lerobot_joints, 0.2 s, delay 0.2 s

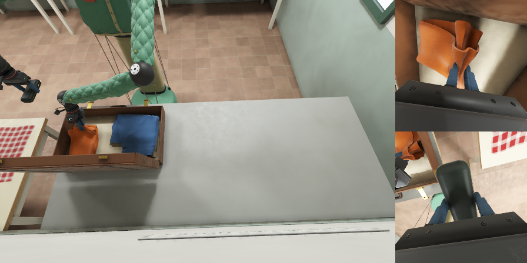R joints 50 81 -62 129 77 -84 47, 542 -439 1072, 0 0 -100, 0 -100 0, 60. L joints 73 5 -108 93 44 -76 12, 687 -222 875, 43 1 -90, -90 -1 -43, 15. Torso joints 855. Base. Camera 1229 510 1894, -44 -1 -90, 2 100 -2
{"right_j1.pos": 49.5, "right_j2.pos": 81.2, "right_j3.pos": -62.0, "right_j4.pos": 129.4, "right_j5.pos": 77.3, "right_j6.pos": -84.2, "right_j7.pos": 47.1, "right_grip.pos": 54, "left_j1.pos": 72.9, "left_j2.pos": 5.0, "left_j3.pos": -108.2, "left_j4.pos": 92.9, "left_j5.pos": 44.5, "left_j6.pos": -75.6, "left_j7.pos": 12.1, "left_grip.pos": 13, "t1.pos": 855.4, "forward.pos": 0.0, "left.pos": 0.0, "turn_left.pos": 0.0}

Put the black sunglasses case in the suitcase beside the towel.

{"right_j1.pos": 49.5, "right_j2.pos": 81.2, "right_j3.pos": -62.0, "right_j4.pos": 129.4, "right_j5.pos": 77.3, "right_j6.pos": -84.2, "right_j7.pos": 47.1, "right_grip.pos": 45, "left_j1.pos": 71.8, "left_j2.pos": 4.8, "left_j3.pos": -108.8, "left_j4.pos": 93.7, "left_j5.pos": 43.0, "left_j6.pos": -76.2, "left_j7.pos": 13.6, "left_grip.pos": 8, "t1.pos": 855.6, "forward.pos": 0.0, "left.pos": -0.2, "turn_left.pos": 0.0}
